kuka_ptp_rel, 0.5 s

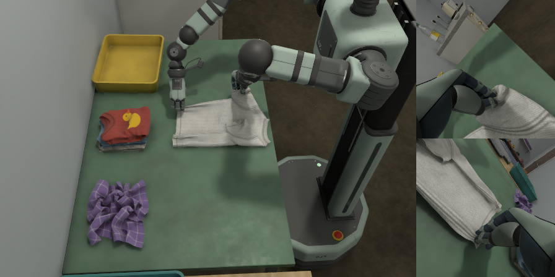R joints 92 16 37 60 1 -38 -101, 567 -93 810, 1 0 -100, 5 100 0, 0, tips 13 35 106, 19 44 106, 3 40 105, -11 38 102. L joints 104 -8 46 106 10 18 -62, 344 -140 840, 1 -1 -100, -23 97 -1, 0, tips 13 -31 105, 18 -42 106, 5 -41 106, -11 -38 102. Torso joints 758. Base. Camera 515 934 1920, -3 -62 -79, -100 5 -1

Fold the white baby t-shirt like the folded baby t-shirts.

R: PTP_REL {A1 1.15, A2 -1.00, A3 0.31, A4 0.50, A5 0.50, A6 -0.14, A7 0.89}
L: PTP_REL {A1 5.37, A2 7.65, A3 -2.44, A4 7.02, A5 -4.41, A6 -5.28, A7 -8.25}
